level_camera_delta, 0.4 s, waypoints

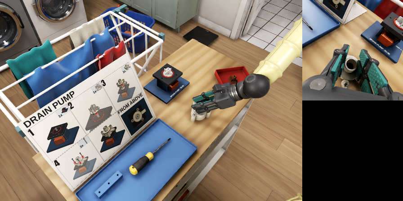R 194 750 584, -72 68 17, 23 0 97, 28. Camera 817, 0 78 63, 100 0 0

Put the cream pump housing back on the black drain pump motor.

R500495501500500500473
